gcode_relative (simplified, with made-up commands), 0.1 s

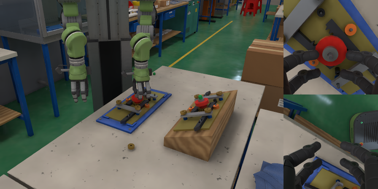R 478 -162 99, 0 0 -100, -99 11 0, 34, tips 19 -25 147, 18 25 147, -18 26 147, -18 -25 147. L 441 108 56, 0 0 -100, -100 -9 0, 43, tips 19 32 131, 18 -27 131, -18 -25 131, -18 25 131. Base. Camera 1471 -79 598, -88 16 -45, 18 98 0

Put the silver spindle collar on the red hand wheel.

T1 G91 G1 X0.0 Y0.0 Z0.0 A0.0 B0.0 C0.0 S34.8
T2 G91 G1 X0.0 Y0.1 Z7.4 A0.0 B0.0 C0.0 S60.3
T2 M100 (thumb) 0.1 1.4 2.4
T2 M100 (index) 0.0 -1.8 1.9
T2 M100 (middle) 0.0 -1.6 2.0
T2 M100 (ring) 0.0 1.4 1.6
